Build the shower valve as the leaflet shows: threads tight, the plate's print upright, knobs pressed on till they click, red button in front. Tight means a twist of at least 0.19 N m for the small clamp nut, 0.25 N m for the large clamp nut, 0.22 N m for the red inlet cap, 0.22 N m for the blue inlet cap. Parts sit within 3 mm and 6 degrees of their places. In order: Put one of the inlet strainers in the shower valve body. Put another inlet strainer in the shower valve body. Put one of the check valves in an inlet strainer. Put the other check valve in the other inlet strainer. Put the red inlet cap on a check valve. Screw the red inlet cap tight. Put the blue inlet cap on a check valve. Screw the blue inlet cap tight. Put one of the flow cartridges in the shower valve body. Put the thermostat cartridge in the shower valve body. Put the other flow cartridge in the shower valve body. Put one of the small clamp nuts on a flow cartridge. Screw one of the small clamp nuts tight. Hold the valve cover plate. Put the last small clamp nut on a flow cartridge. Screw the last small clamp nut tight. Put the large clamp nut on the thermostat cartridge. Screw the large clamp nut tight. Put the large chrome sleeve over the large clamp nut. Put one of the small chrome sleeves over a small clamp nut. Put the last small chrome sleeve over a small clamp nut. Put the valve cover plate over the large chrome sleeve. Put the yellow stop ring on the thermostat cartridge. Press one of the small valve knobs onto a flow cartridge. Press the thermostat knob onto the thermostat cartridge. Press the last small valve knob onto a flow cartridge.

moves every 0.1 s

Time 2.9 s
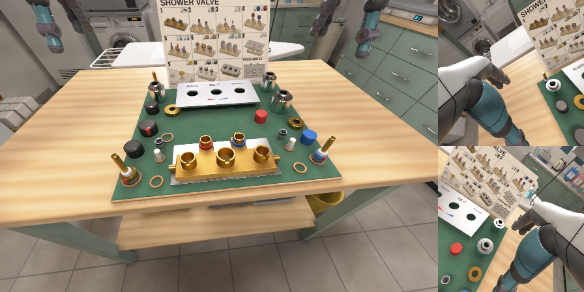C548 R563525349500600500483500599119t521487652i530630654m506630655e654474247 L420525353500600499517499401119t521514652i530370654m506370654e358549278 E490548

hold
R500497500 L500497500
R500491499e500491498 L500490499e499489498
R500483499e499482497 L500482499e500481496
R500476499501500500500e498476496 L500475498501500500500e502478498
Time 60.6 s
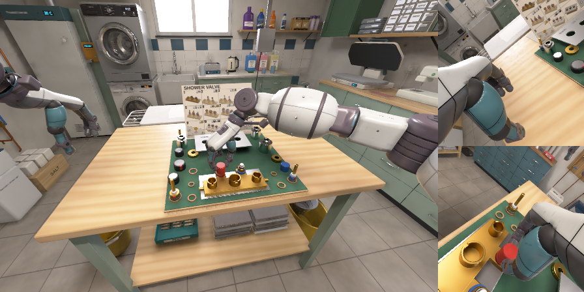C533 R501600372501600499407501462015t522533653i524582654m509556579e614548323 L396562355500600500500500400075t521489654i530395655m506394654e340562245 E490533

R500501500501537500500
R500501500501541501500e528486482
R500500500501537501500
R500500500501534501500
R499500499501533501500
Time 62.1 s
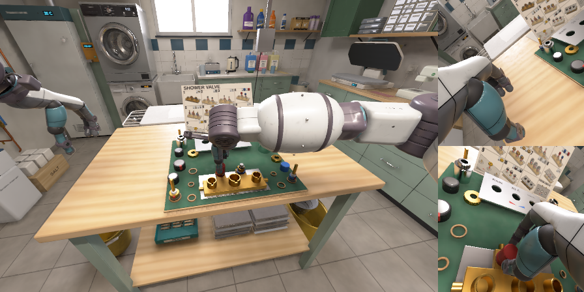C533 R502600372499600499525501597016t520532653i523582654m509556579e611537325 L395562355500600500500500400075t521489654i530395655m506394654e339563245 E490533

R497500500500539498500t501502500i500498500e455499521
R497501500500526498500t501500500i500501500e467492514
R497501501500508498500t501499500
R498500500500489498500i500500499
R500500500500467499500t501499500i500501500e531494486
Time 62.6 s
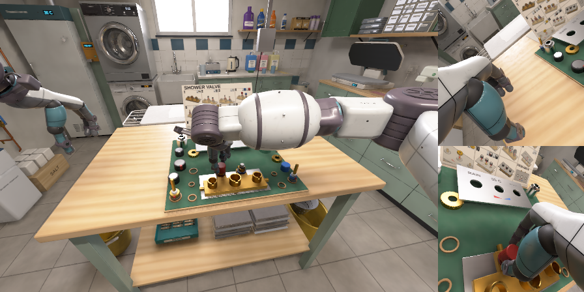C533 R501600372501600500541500591018t521531653i523584654m509556579e601535330 L396562355500600500500500400075t521489654i530395655m506394654e340562245 E490533

R501499499500452500500t501496500i500503500
R502498498500448501500t500495500i499505500m500499506e550500473
R502499499500450501500t500496500m500498509
R501499500500455502500t500498500m500498509
R500500501499459502500m500500508e526503482
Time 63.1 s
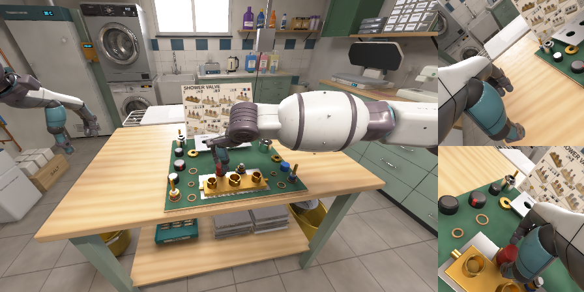C533 R501600372503600500454501589025t521526653i522589654m509553588e622535318 L395562355500600500500500400075t521489654i530395655m506394654e339562245 E490533

R500500500499461502500m500500503
R501499500500464502500m500500503
R501500501500466502500m500501502
R501500501499467501500
R500500501499467501500m500501502
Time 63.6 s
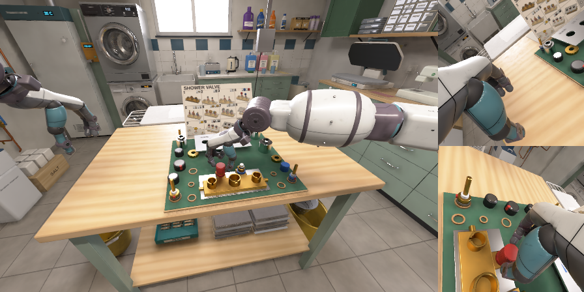C533 R501600372502600501409502541025t521526653i522590654m509554592e627538314 L395562355500600500500500400075t521489654i530395655m506394654e339562245 E490533

R499500501499467501500e493520506
R500500501499467500500e488534509
R501500501498464500500e479546513
R500501500498458500500e468551517
R500502500499457500500t500502500i500499500e462539519
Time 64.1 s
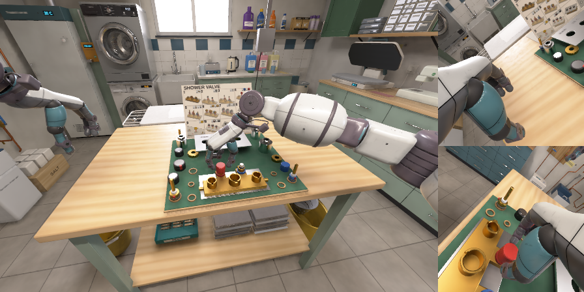C533 R501600372500600501404501472026t521526653i522590654m509554593e619556320 L396562355500600500500500400075t521489654i530395655m506394654e339562245 E490533

R499502500499461499500t500504500i500497500
R499499500499471499500t500504500
R499499499499486499500t500504500i500497500
R500499499499499499500t500503500i500497500
R501500500499506499500t500503500i500497500
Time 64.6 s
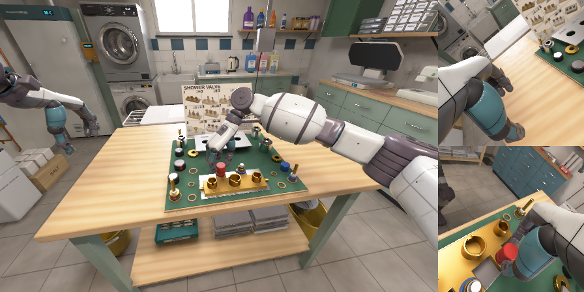C533 R501600372501600500417501444018t521531653i522586654m509554593e608561325 L396562355500600500500500400075t521489654i530395655m506394654e340562245 E490533

R500500500500515500500t500503500i500497500
R500500500500532500500t500501500i500499500e529493485
R500499500501544500500t501510498i501490498m500500497e539473481
R500498499501544501500t503520495i503481495m500499496e537462481
R500497498501539502500t503523493i503478493
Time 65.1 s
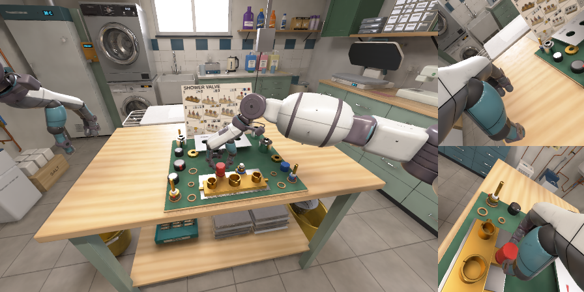C533 R501601372502600499400503506014t520533653i523583654m509554590e621552318 L395562355500600500500500400075t521489654i530395655m506394654e339562245 E490533

R499497498501536502500t504523494i503479494m500500496e521483486
R499497498501535502500t505521495i503481495m500500496
R498497498501535501500t505520495i503482495m500500496
R498497498501535501500t505518496i502484496m500500496e503491498
R498497498501535501500t505516496i502486496m500500496
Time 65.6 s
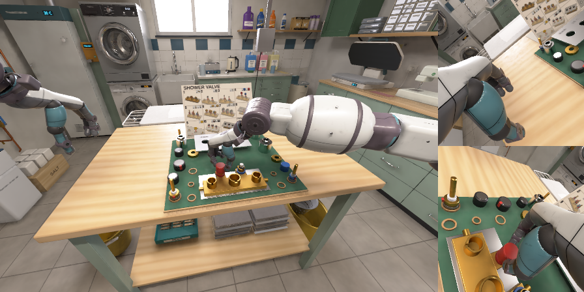C533 R502601372501600499425502566014t519534653i523583654m509554584e628545314 L396562355500600500500500400075t521489654i530395655m506394654e339562245 E490533

R497497499501536500500t505514497i501488497m500500496
R497497499501537500500t505512497i502489497m500500496e485497511
R496498499501541500500i501490498m500501497
R496498499501545499500t505511498i501491498e468498522
R496498500501550499500i501492498m500502499e456498527
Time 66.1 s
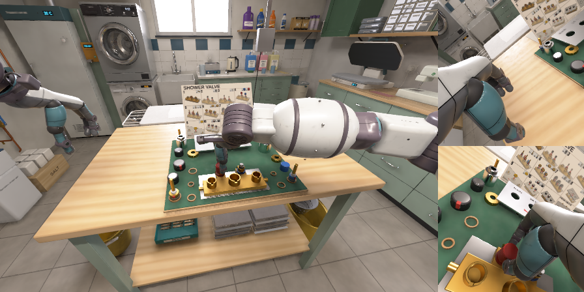C533 R502601372500600498493502600016t519533653i523583654m509555579e619545320 L395562355500600500500500400075t521489654i530395655m506394654e339562245 E490533

R496498500501553499500t505510498m500501499e448500529
R496498500501546498500t502505499i500497499e451499525
R496499501501535498500t500501500i500501500m500499501e459488519
R497499501501519498500t501500500m500499501e475484511
R498499500500502498500t501499500i500501500
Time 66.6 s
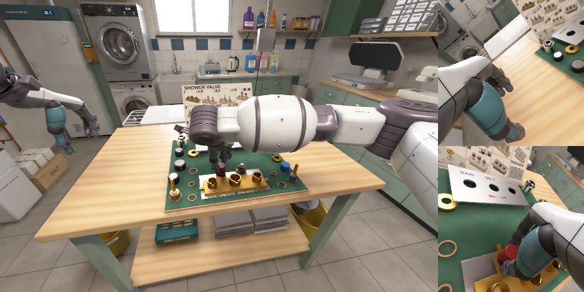C533 R501600372500600500553500585018t518531653i523584654m509555579e601542330 L396562355500600500500500400075t521489654i530395655m506394654e340562245 E490533

R499500500499481499500
R501499500500462499500t501498500i500501500
R502499499500453500500t500495500i499504500m500500502
R501499499500450501500t501495500m500499507
R501499500500451501500t501496500m500500507
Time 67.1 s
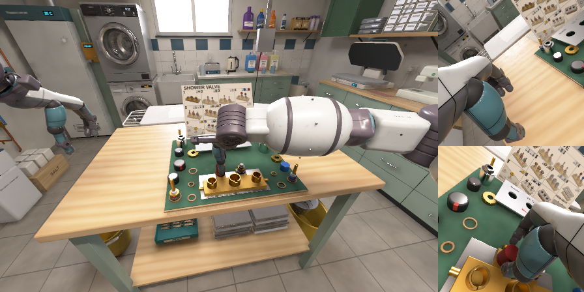C533 R501600372503600500481501598024t520526653i522589655m509554584e616542322 L395562355500600500500500400075t521489654i530395655m506394654e339562245 E490533

R501499500500455502500t502499500m500500508e534501477
R501500500499458502500m500500507
R501500500499461502500m500500503
R501500500499464502500m500500503
R501500501499466502500
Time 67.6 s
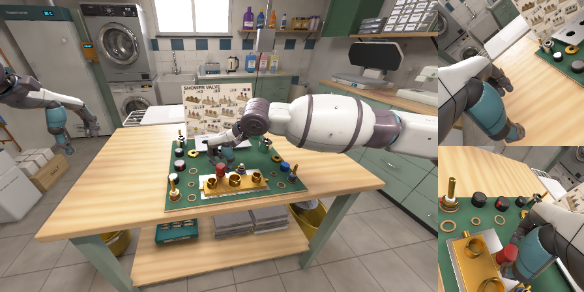C533 R501601372502600500419502559025t521526653i522589655m509554591e627543314 L395562355500600500500500400075t521489654i530395655m506394654e339562245 E490533

R500500501499466502500e500504500
R500500501499466501500
R499500501499466501500m500500501e490520507
R499501501499464500500e482537511
R500501501499459500500e471549515
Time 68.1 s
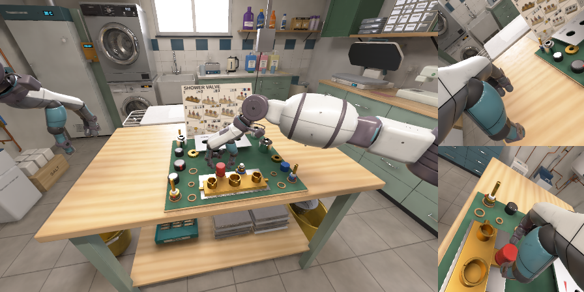C533 R501600372501600501400501496025t521526653i522589655m509554593e623552317 L396562355500600500500500400075t521489654i530395655m506394654e339562245 E490533

R500501500499455500500t500501500i500499500e463540518
R500502500498459499500t500505500i500496500
R499500500498466499500
R499500499499479499500t500504500i501495500
Rt500504500i501495500
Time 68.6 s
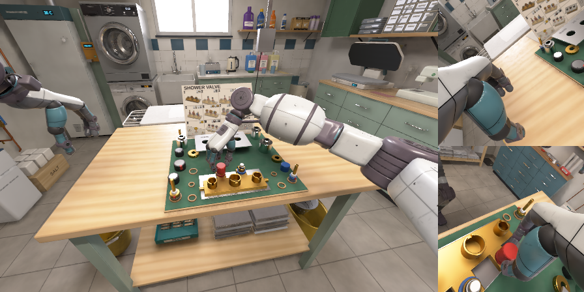C533 R501600372500600500419500441018t521531653i523585655m509554593e608563325 L396562355500600500500500400075t521489654i530395655m506394654e340562245 E490533

R501500499500498499500t500499500i500499500
Rt501507498i501492498m500500499
R500500500t501516496i502483496m500500496
R500500500499502500500t502521495i503478494
R500500500500519500500m500500496
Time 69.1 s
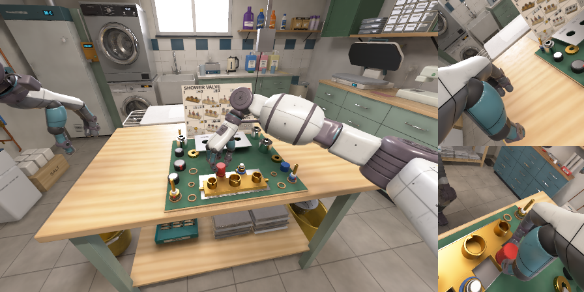C533 R501601372501600500417501445014t521533653i523582654m509554589e607563325 L396562355500600500500500400075t521489654i530395655m506394654e340562245 E490533

R500499500501537500500t502520495m500500496e533496483
R501499500501544500500t501518495i503482495m500500496
R501499500501544501500t501516496i502484496m500500496
R500499500501542502500t502514497i502486497m500500496e529490482
R500499500501539502500t502513497i502487497m500500496
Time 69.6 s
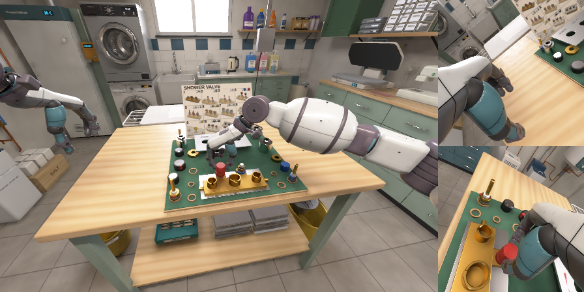C533 R501600372502600499402502521015t521533653i523582655m509554583e623559316 L396562355500600500500500400075t521489654i530395655m506394654e339562245 E490533

R500498500501537501500t502511497i502489497m500500496
R499498500501537501500t501510498i501491498e508500494
R499499500501537501500t502509498i501492498m500501498
R499498499501538500500m500502498
R499498499501541499500i501493498
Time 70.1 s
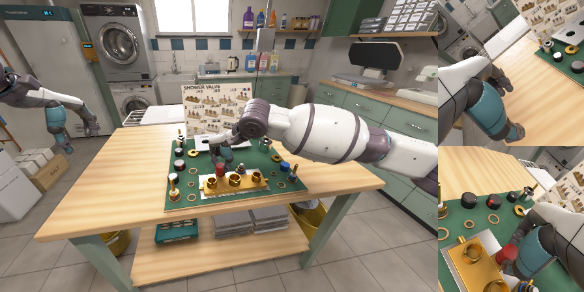C533 R501600372501600498440502580016t521532653i523582655m509556579e626559314 L395562355500600500500500400075t521489654i530395655m506394654e339562245 E490533

R498499500501543499500i501492498
R498499500501545499500e470501520
R498499500501547499500t503512498i501491498
R498499500501549499500t503513497i501490497e456503525
R497499500501547498500t503509498i501493498e453494526
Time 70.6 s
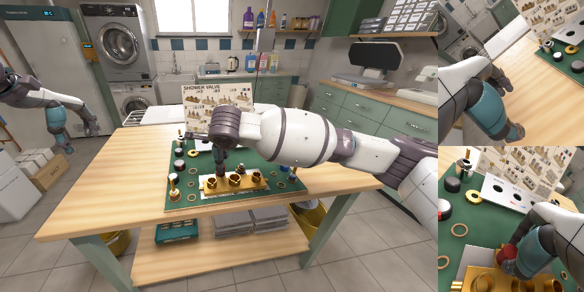C533 R501601372499600499523501597016t520532653i523582654m509556578e611561323 L395562355500600500500500400075t521489654i530395655m506394654e339562245 E490533

R497499501501539497500t501502500i500498500e459481523
R497499501500528497500t501499500i500501500e470476517
R498499501500512498500e485477509
R499500500500494498500t501499500i500501500
R500500500500473499500t501499500e525488490
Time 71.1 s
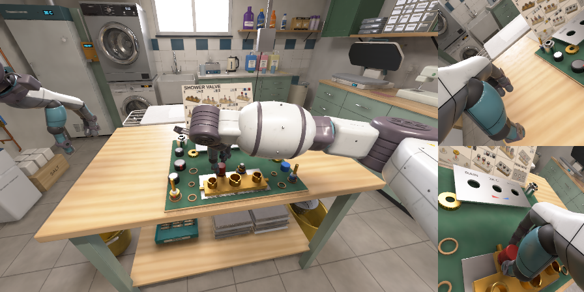C533 R501600372501600500544500590019t520530653i523584655m509556578e601552330 L396562355500600500500500400075t521489654i530395655m506394654e340562245 E490533

R501499499499457500500t501496500i500503500
R502498499499450500500t501496500i500504500
R502499499500449501500t500497500m500500501
R501500500500451502500t500499500m500499506
R501500500500455502500i499501500m500500507
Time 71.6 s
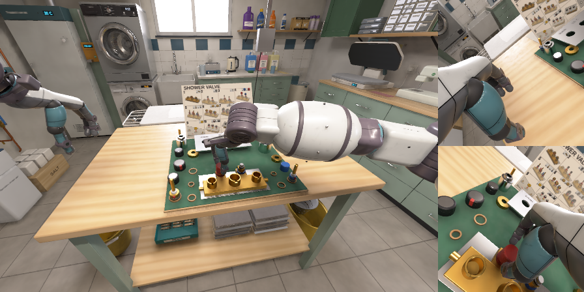C533 R501601372503600500457501590025t521526653i523588655m509555582e621550318 L395562355500600500500500400075t521489654i530395655m506394654e339562245 E490533

R501500500499458502500i499501500m500500507
R501499501499461502500t501500500m499500507
R500499501499463502500i500501500m499499506e508500494
R500500501499463502500m500500503
R500501501499463501500m500500502
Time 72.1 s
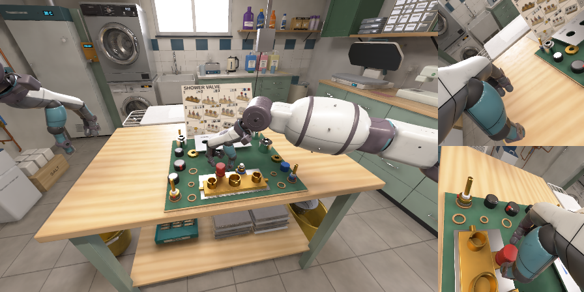C533 R501600372502600501408501539025t521526653i522590655m509555590e627551314 L396562355500600500500500400075t521489654i530395655m506394654e339562245 E490533

R500501501499464501500m500500502
R500500501499463500500e480527511
R500500501499458500500e466545516
R500503500498455500500t500501500i500499500m500500501e458545518
R500502500498458499500t500504500i500495500
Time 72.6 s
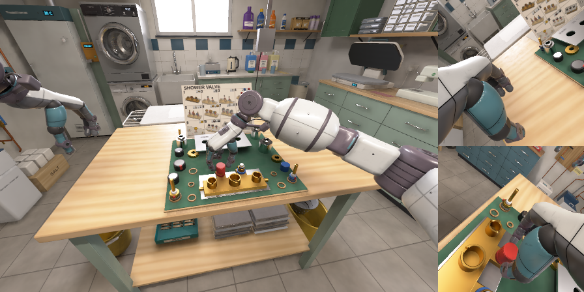C533 R501601372500600501407500464025t521527653i522590655m508555592e615567320 L396562355500600500500500400075t521489654i530395655m506394654e339562245 E490533

R499501500499465499500
R499499499499480499500t500504500i500495500
Rt500503500i500500499
R501500499500503499500t500503500i500501500
R501500500500510499500t500499500i500499500
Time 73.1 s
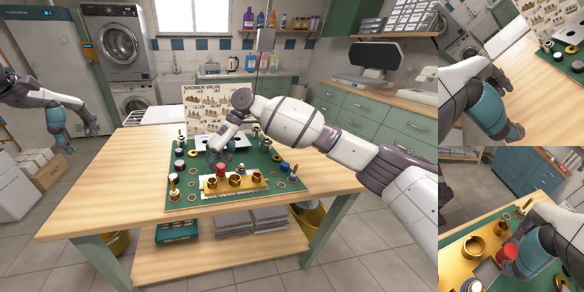C533 R501600372501600500416501446018t522532653i522587654m508555593e606569324 L396562355500600500500500400075t521489654i530395655m506394654e339562245 E490533

R500500500500524500500t500507499i501490499m500500499
R499500500500540500500t501516496i503481496m500499496
R501499500500546501500t503524493i504475493e537495479
R501498499501543501500t503522494i503479494m500500496
R500498499501541501500t504520495m500500496
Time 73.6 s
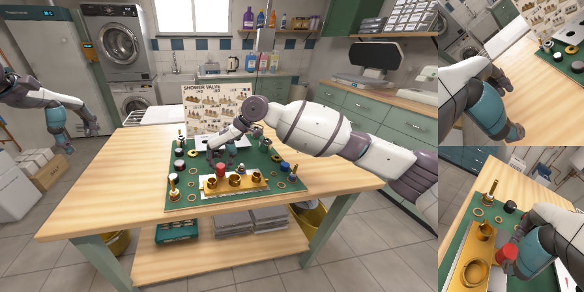C533 R501601372502600499401502515015t520533653i523582654m509554588e620567316 L395562355500600500500500400075t521489654i530395655m506394654e339562245 E490533

R500498499501540501500t504518496i502482495m500500496
R500498499502539501500t504517496i502484496m500500496e512501491
R499498499502539501500t504514497i502487497m500500496
R499498499501541501500t504513497i502489497m500500496
R498498499501542500500t504511498i502490498m500500496
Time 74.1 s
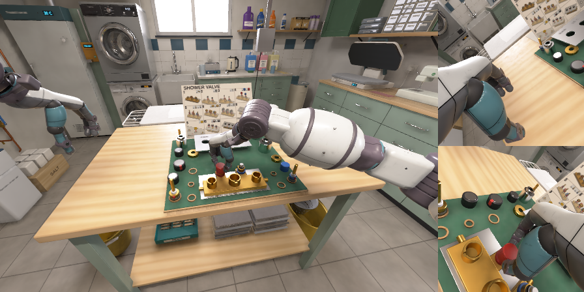C533 R502601372501600499439502579015t520532653i523582655m509554582e625567313 L395562355500600500500500400075t521489654i530395655m506394654e339562245 E490533

R498498499501544500500t504510498i501491498
R497498499501548499500m500501498e470503520
R497499500501551499500t504510498i501492498
R497499500501553499500t504509498m500501499e449506527
R496499500501549498500t502505499i500496499e451503525
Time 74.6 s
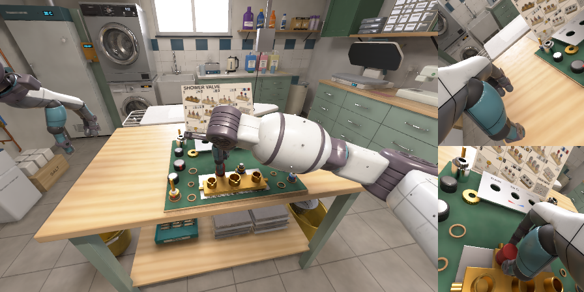C533 R502601372499600499527501596017t519531653i523583655m509555579e608571323 L396562355500600500500500400075t521489654i530395655m506394654e339562245 E490533

R496499501500537498500t501501500i500499500m500499500e461484522
R496499501500524498500t501500500i500501500m500499501e478462518
R498499501500509498500t501499500e493463510
R500499500500493498500i500501500e507476501
R501499499500471499500t501498500i500501500
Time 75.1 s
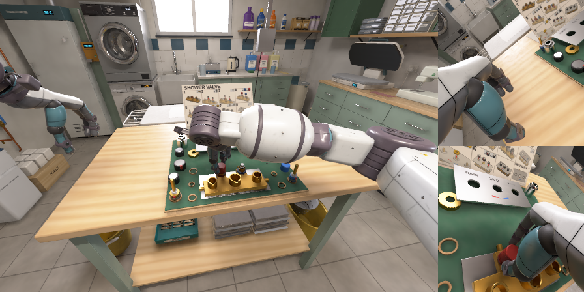C533 R501601372501600500543500590019t520530653i523585655m509555580e601558329 L396562355500600500500500400075t521489654i530395655m506394654e340562245 E490533

R501499499500454500500t500495500i499504500
R502498499500449501500t500496500i499505500m500500506
R502499500500451501500t501497500m500500507
R501499500499454501500m500500508
R500499500499456502500t501500500m500500507
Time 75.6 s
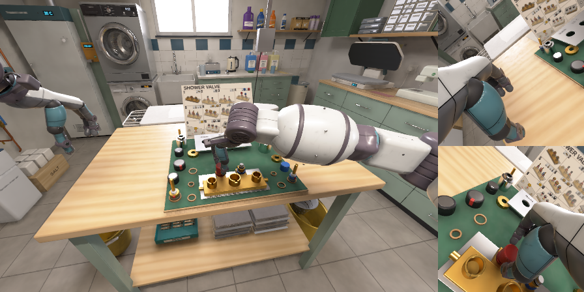C533 R501600372503600500457502590025t521526653i522590655m509554588e621556318 L396562355500600500500500400075t521489654i530395655m506394654e339562245 E490533

R500500501500458502500m500500506e523497484
R501500501500460502500m500500503
R501499501499462502500m500500502
R501500501499463501500
R501500501499463501500
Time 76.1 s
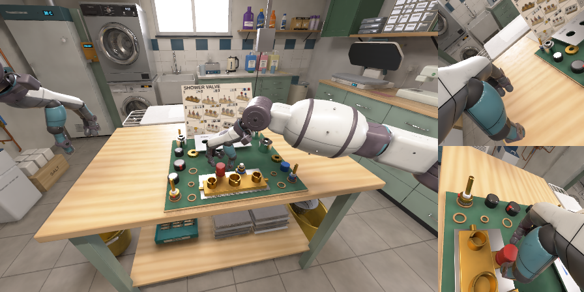C533 R501600372502600501407502537025t521526653i522590655m509554592e627556314 L396562355500600500500500400075t521489654i530395655m506394654e339562245 E490533

R500501501498462501500
R500500501499460500500e477523512
R500500501499457500500e464539516
R500502500498455500500t500502500i500497500
R500502500498459499500t500504500i501494500
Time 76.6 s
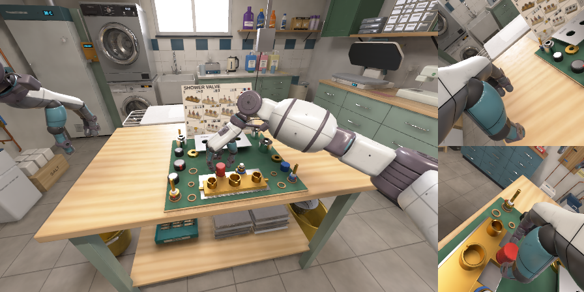C533 R501601372500600501408500461024t521527653i522589655m509554593e613569320 L396562355500600500500500400075t521489654i530395655m506394654e339562245 E490533

R499499500499468499500t500504500
R499499499499482499500t500504500i501494500
Rt500503500
Rt500503501i500499500
Rt501504500i501494499
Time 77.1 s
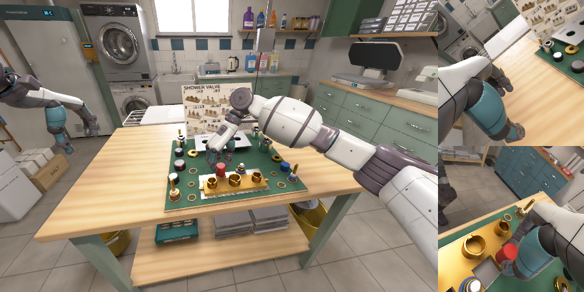C533 R501600372501600500419501441017t521531654i523585655m509554593e605569325 L396562355500600500500500400075t521489654i530395655m506394654e339562245 E490533

R501500500500504500500t501511498i502486497m500500497
R501500500500522500500t502514496i503482495m500499496
R501500500500539500500t501510497i502486496
R501499500501545500500t501507498i501490498m500500496
R501499500501545501500t502506498i500493498m500500496e535493480
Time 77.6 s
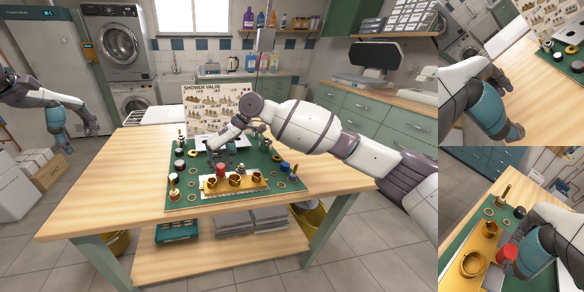C533 R501601372503600499400502494016t520532653i523582655m509554587e616569319 L395562355500600500500500400075t521489654i530395655m506394654e339562245 E490533

R501499500501544502500t502507499i500492498m500500496
R501498500501542501500i501492498m500500496
R500498499502540501500t502510498i501489497m500500496e512502490
R500498499502540501500m500500496
R500498499501541501500t503512497i502488497m500501497
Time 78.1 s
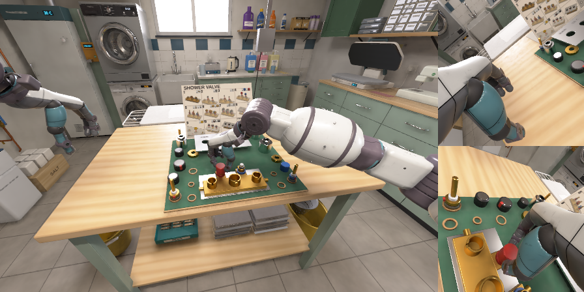C533 R501601372501600499425502566015t520532653i523582655m509554581e625568313 L395562355500600500500500400075t521489654i530395655m506394654e339562245 E490533

R499498499501543500500t503511498m500501498
R499498500501544500500m500502498
R498498500502546500500e472502518
R498498500501548499500
R498498500501549499500i501490498
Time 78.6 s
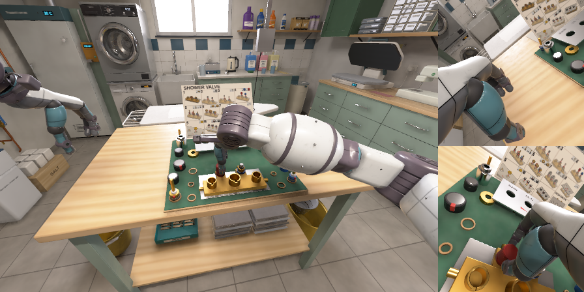C533 R502601372499600499501501600017t520531653i523581654m509556579e614570319 L395562355500600500500500400075t521489654i530395655m506394654e339562245 E490533

R497499500501548498500t503509498i501492498e455494526
R497499500501541498500t501504499i500497499e461475525
R497498500500531498500t501500500i501500500e471466520
Rt501499500i500501500e486475511
R499499500500498498500
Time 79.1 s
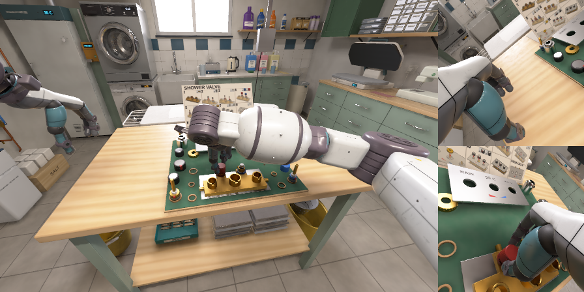C533 R501601372500600500552500585019t519530653i523583655m509556579e599562329 L396562355500600500500500400075t521489654i530395655m506394654e340562245 E490533

R500500500500475499500t501499500i500501500
R500499500500456500500t501497500i500502500e544490481
R501498499500448501500t501495500i500505500m500499503
R502498499500447501500i499505500m500499508e548493473
R501500500500451502500t501498500m500498509
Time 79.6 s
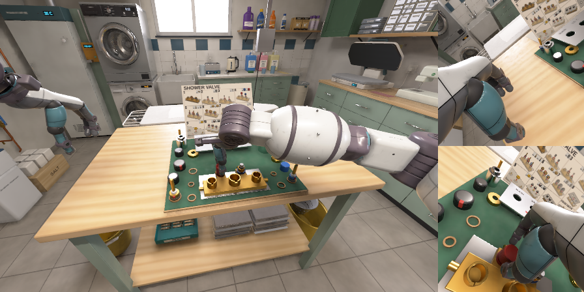C533 R501601372503600500472501596025t521525653i523588655m509554584e617557321 L395562355500600500500500400075t521489654i530395655m506394654e339562245 E490533

R500499500500455502500t501500500m500499509
R501500500499458502500m500500506e523497484
R501499501499460502500t500501500m500501504
R501499501499462502500
R501500501499462502500
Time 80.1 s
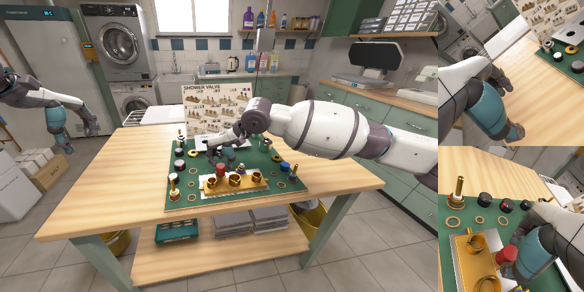C533 R501600372502600500413502550025t521526653i522589655m509554592e627556314 L396562355500600500500500400075t521489654i530395655m506394654e339562245 E490533

R501501501499462501500m500500501
R500501501499463501500
R499500501499461501500e479522511
R499500500498457500500e464538516
R500501500498455499500t500502500i500498500
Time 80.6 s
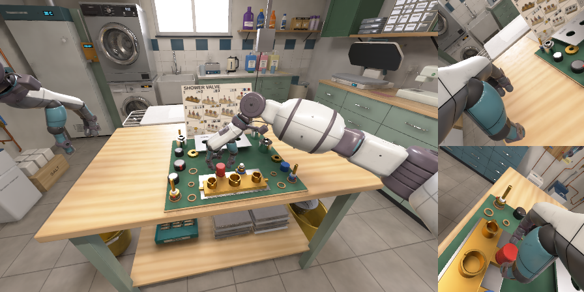C533 R501601372501600501403501476025t521526653i522589655m509554593e617566319 L395562355500600500500500400075t521489654i530395655m506394654e339562245 E490533

R500502500499459499500t500504500i500495500
R499500500499468499500t500504500
R499499500499483499500t500504500i501495500
R500499500499497499500t500503500i500500499
R501500500499505499500t500503500i500501500
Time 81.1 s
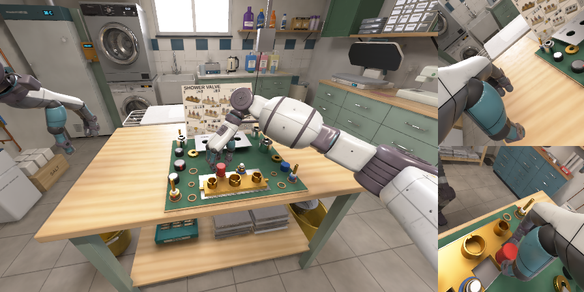C533 R501601372501600500418501443018t521531653i523585655m509554593e606569325 L396562355500600500500500400075t521489654i530395655m506394654e340562245 E490533

R501500500500512499500i500495499
R500500500500528500500t501511497i502485497m500500497
R500499500501542500500t502519495i504477494m500499496
R501498500501545501500t502522494i503478494
R501498499501543502500t502520495m500500496e532493481
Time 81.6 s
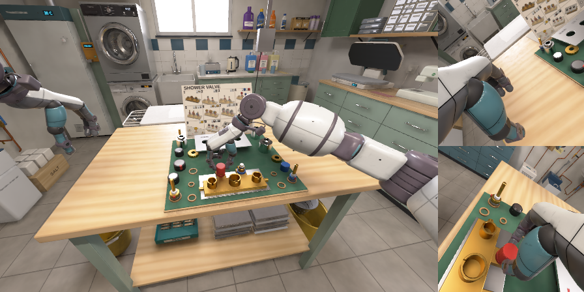C533 R501601372502600499400502502015t521533653i523582654m509554589e617569318 L395562355500600500500500400075t521489654i530395655m506394654e339562245 E490533

R501498499501541501500t502518495i502482495m500500496
R500498499501540501500t502516496i502483496m500500496
R499498499501539501500t502513497i502485496m500500496e510503492
R499498499502539501500t503512497i502487497m500500496
R499498499502541500500t503511498i502489498m500500496
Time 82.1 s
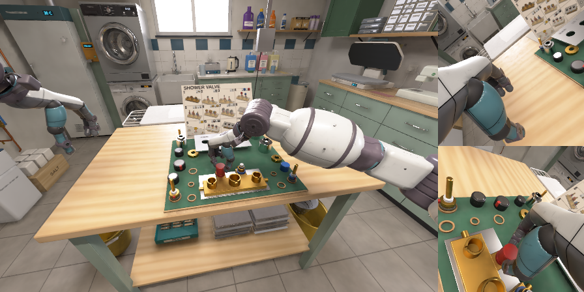C533 R501601372501600499429501570015t521532653i523582655m509554582e625568313 L395562355500600500500500400075t521489654i530395655m506394654e339562245 E490533

R499498499501542500500t503509498i501491498m500500497
R498498499501545500500t502508498i501492498m500501497
R498498499501548499500t503507499i501493498e467504521
R498499500501551499500t503506499i501494499m500502498
R497499500501554499500t503507499e448506527
